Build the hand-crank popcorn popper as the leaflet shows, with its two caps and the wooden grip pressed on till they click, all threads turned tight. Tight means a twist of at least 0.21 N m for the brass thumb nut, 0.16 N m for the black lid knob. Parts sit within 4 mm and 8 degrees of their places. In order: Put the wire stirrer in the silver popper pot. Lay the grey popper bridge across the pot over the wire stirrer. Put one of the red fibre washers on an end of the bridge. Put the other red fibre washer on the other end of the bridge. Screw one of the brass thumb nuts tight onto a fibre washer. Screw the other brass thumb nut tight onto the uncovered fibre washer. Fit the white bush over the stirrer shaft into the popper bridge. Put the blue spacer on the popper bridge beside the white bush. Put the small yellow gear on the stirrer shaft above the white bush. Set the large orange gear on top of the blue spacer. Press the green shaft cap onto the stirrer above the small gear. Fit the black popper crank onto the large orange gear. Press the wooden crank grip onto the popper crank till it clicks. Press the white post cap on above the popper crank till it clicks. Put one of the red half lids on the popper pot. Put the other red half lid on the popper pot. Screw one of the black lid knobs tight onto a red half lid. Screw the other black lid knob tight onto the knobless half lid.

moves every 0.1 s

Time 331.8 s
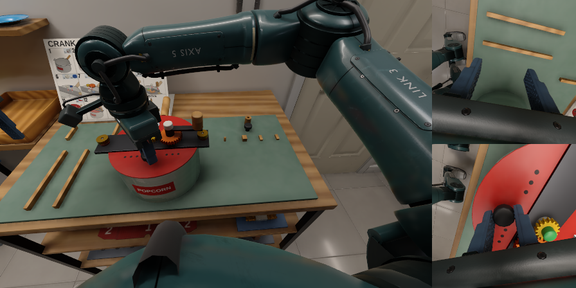C545 R466580319499600501436499577028e541522322 L393574317500600500494500600060e374518244 E487546

R500501500499555499500
R500501501500555499500e498489496
R500501501500555499500
R500501501500555499500
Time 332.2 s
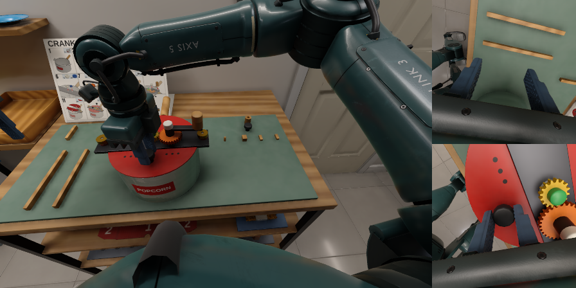C545 R466580319500600501514499599028e540518321 L393574317500600500494500600060e374518244 E487546

R500501501500555499500
R500501501500555500500
R500501501500555500500e499487495
R500501501500555500500
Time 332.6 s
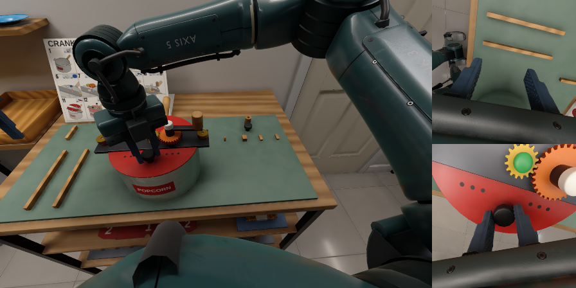C545 R466580319500600500583500556028e539513319 L393574317500600500494500600060e374518244 E487546

R501501501500555500500
R501501501500554500500
R500501502500555500500
R500501502500555500500
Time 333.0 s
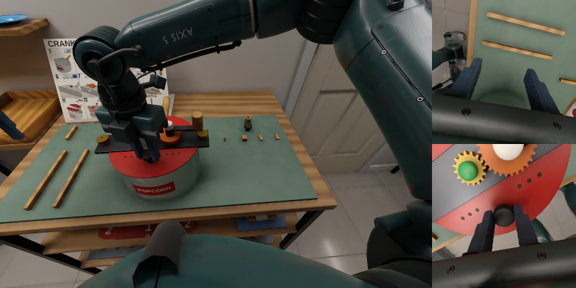C545 R466580319500600500594500466028e538508316 L393574317500600500494500600060e374518244 E487546

R501501502501555500500
R501501502501555499500
R501501502500542499500
R501501502501521500500
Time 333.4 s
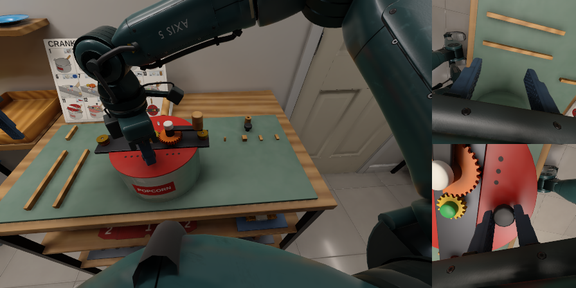C545 R466580319500600499545500411028e537503313 L393574317500600500494500600060e374518244 E487546

hold
hold
hold
R501501502500499499510
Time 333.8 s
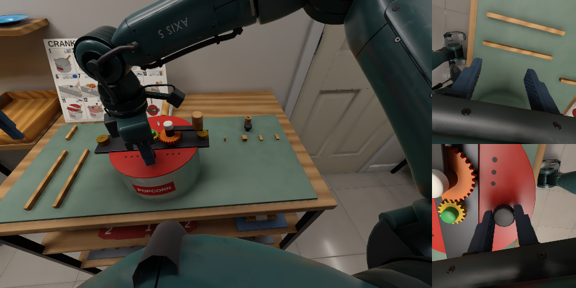C545 R466580319500600500540500408028e537502313 L393574317500600500494500600060e374518244 E487546

hold
hold
hold
R499500499500488501500
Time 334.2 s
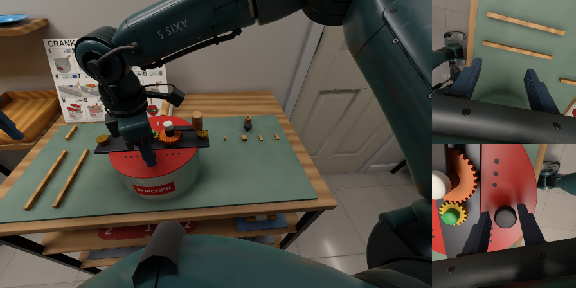C545 R466580319500600500543500410038e537503313 L393574317500600500494500600060e374518244 E487546

R499500499500467501500
R500500500500453500500
R500500500500449500500
R500500500500449500500
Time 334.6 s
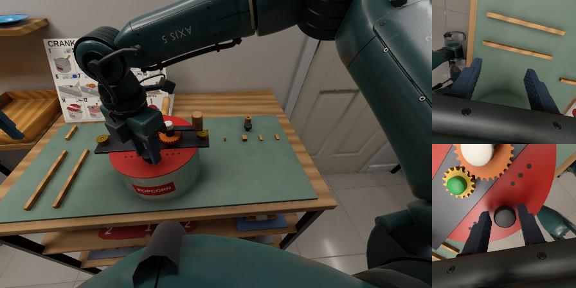C545 R466580319500600500586500449038e538507316 L393574317500600500494500600060e374518244 E487546

R500500500500449501500e503509505
R500500500500449501500
R500500499500448500500
R500500500500448500500
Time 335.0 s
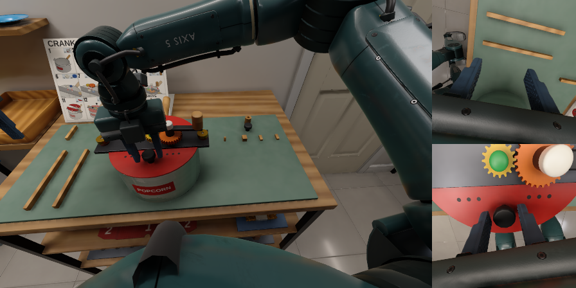C545 R466580319500600500594500534038e539512318 L393574317500600500494500600060e374518244 E487546

R500500500500449500500
R500500500500449501500
R500500500500448501500
R500500500500448500500
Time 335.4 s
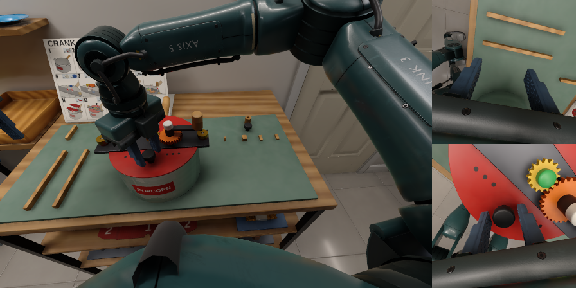C545 R466580319500600500542500591038e540517320 L393574317500600500494500600060e374518244 E487546

R500500500500449500500
R500500500500449500500
R500500500500449500500e500506502
R500500500500449500500
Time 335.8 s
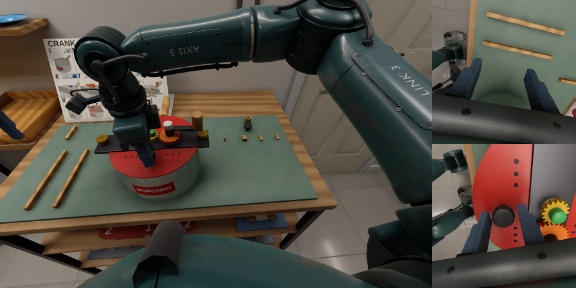C545 R466580319500600501466500594038e540521322 L393574317500600500494500600060e374518244 E487546

R499500500499449501500
R500500500499448501500
R500500500500448500500
R500500499500460500500
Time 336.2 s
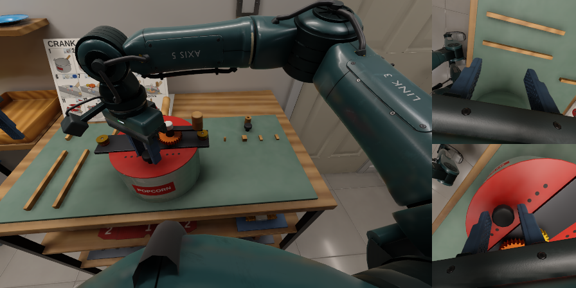C545 R466580319500600500410500544038e541525323 L393574317500600500494500600060e374518244 E487546

R500500499500481500500
R500500500
hold
R500500500500500500462
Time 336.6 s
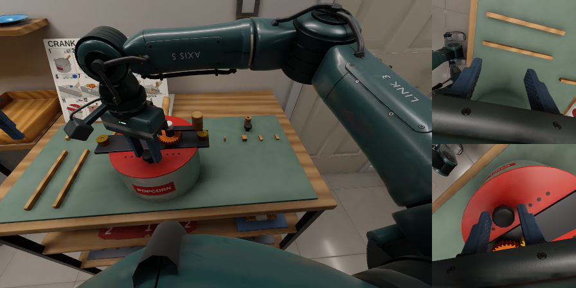C545 R466580319500600500407500536038e540525323 L393574317500600500494500600060e374518244 E487546

hold
hold
hold
hold
hold
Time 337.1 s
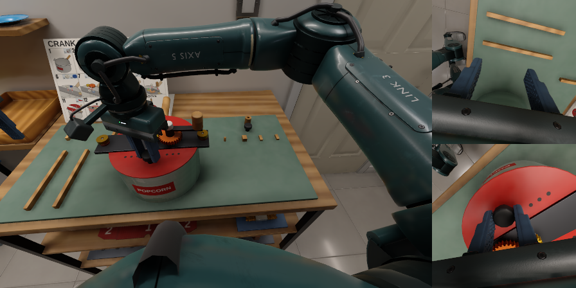C545 R466580319500600500407500536027e541525323 L393574317500600500494500600060e374518244 E487546

R500500500500512500500
R500500500500534500500e500492498
R500500500500548500500
R500500500500552499500
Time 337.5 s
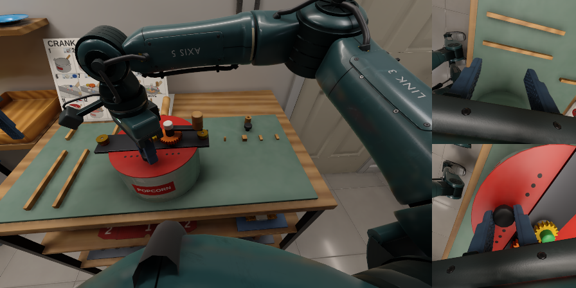C545 R466580319500600500438500578027e541523322 L393574317500600500494500600060e374518244 E487546

R500500501500553499500
R500501501500553499500
R500501500500552499500
R500501500500552499500
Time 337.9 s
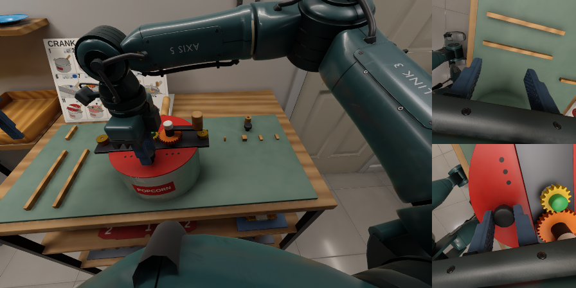C545 R466580319500600500513500599027e540520321 L393574317500600500494500600060e374518244 E487546

R500501500500552499500
R500501500500553499500e499488496
R500501501500553499500
R500501501500553499500
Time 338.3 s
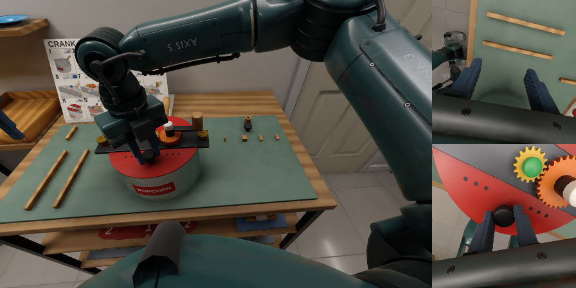C545 R466581319500600500580500560027e540515320 L393574317500600500494500600060e374518244 E487546

R500501501500552500500
R500501501501553500500
R500501501501541499500
R500501501500520499500
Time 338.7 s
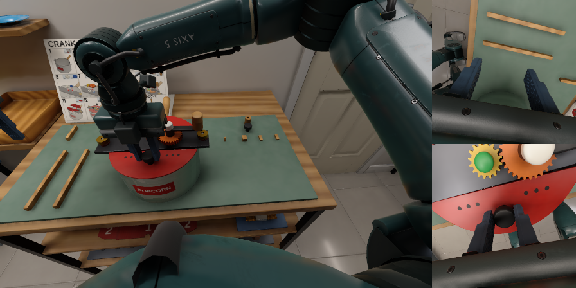C545 R466580319500600500600500501028e539511318 L393574317500600500494500600060e374518244 E487546

R501500502500507500500
hold
hold
R501501501500525500500
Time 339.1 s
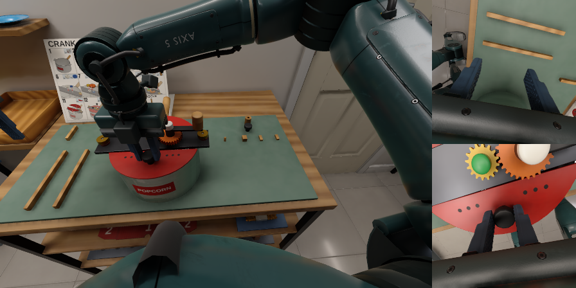C545 R466580319500600500600500495028e539511318 L393574317500600500494500600060e374518244 E487546

R501501501500544500500
R500500501500533499500
R500500500500513499500
hold
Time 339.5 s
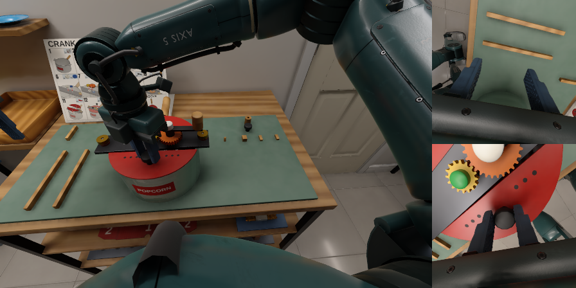C545 R466581319500600500591500459028e538509317 L393574317500600500494500600060e374518244 E487546

hold
R501500501500502500513
hold
hold
hold
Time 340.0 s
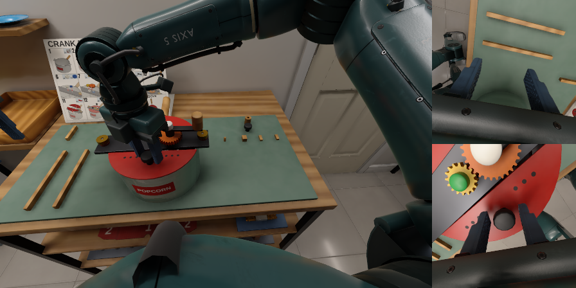C545 R466581319500600500591500458041e539509317 L393574317500600500494500600060e374518244 E487546

R499500500
hold
hold
hold
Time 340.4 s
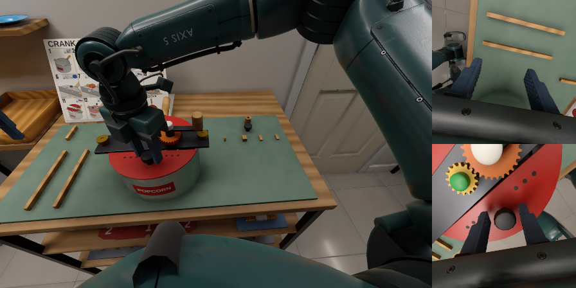C545 R466581319500600500591500458041e538509317 L393574317500600500494500600060e374518244 E487546

R499486501
R499471504500499500500
R501461513500496500500
R504459523500493500500
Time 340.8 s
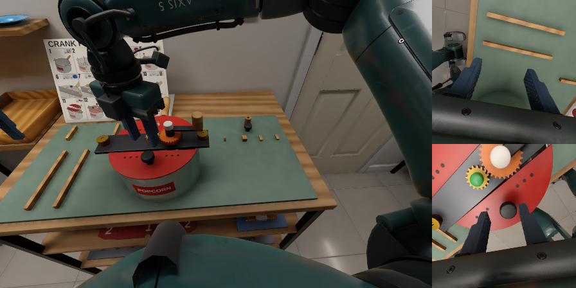C545 R467567323500600500592500461041e540505315 L393574317500600500494500600060e374518244 E487546

R512467533500492500500
R522480539500491500500
R529495541500490500500
R533507540500489500500e524508507
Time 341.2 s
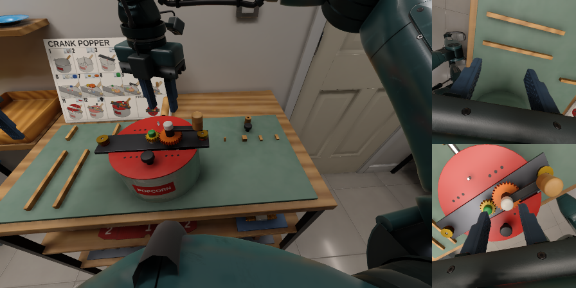C545 R477561339500600499597500475041e547506317 L393574317500600500494500600060e374518244 E487546

R534515538500488500500
R535519535501488500500
R535523533501488500500
R535525531500487500500
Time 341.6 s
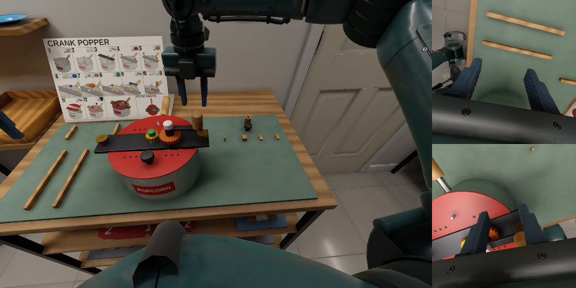C545 R493569355500600500600500494041e558511320 L393574317500600500494500600060e374518244 E487546

R535527530500487500500
R536528528501488500500
R536529527501488500500
R536530525500488500500
